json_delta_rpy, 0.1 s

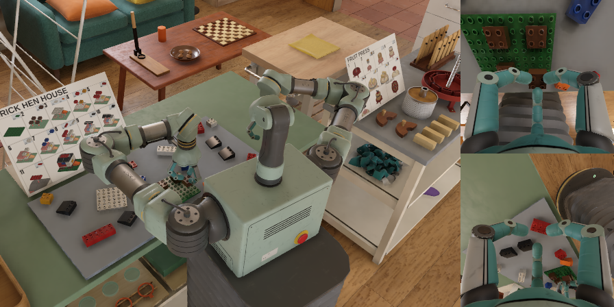R 402 -315 953, 0 0 -100, -59 81 0, 32, tips 0 -24 133, 21 12 133, -20 12 132. L 404 7 910, 0 0 -100, 61 -79 0, 22, tips 0 19 133, 16 -9 133, -17 -9 133. Base. Camera -544 549 1965, 61 -46 -65, -56 -82 6

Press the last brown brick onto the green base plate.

{"left": {"position": {"x": 0.0, "y": -0.3, "z": -0.1}, "grip": 0.05}}
